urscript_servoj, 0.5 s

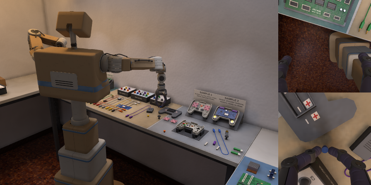R joints 84 46 -109 60 -67 7 -22, 435 -465 33, 0 0 -100, -62 78 0, 11, tips 0 -14 146, 0 14 147. L joints 127 47 -125 127 -70 15 -105, 316 314 202, 0 0 -100, 0 -100 0, 126, tips 0 75 146, 0 -74 147. Torso joints 585. Base. Camera -1263 -894 793, 88 32 -35, 34 -94 0
servoj([1.4598, 0.7983, -1.9016, 1.0417, -1.1614, 0.1292, -0.3898]) # right
rq_move(232) # right
set_thumb([0.000, -0.014, 0.146]) # right
set_index([0.000, 0.014, 0.147]) # right
servoj([2.2141, 0.8274, -2.1779, 2.2245, -1.2294, 0.2601, -1.8287]) # left
rq_move(0) # left
set_thumb([0.000, 0.075, 0.146]) # left
set_index([0.000, -0.074, 0.147]) # left
set_torso([0.585])
set_base([0.000, 0.000, 0.0000])

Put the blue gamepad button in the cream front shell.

servoj([1.6054, 1.0044, -1.8961, 1.2593, -1.2849, 0.1054, -0.5362]) # right
rq_move(237) # right
set_thumb([0.000, -0.013, 0.146]) # right
set_index([0.000, 0.013, 0.147]) # right
servoj([2.2146, 0.8278, -2.1777, 2.2260, -1.2294, 0.2597, -1.8276]) # left
set_base([0.000, 0.000, -0.0003])
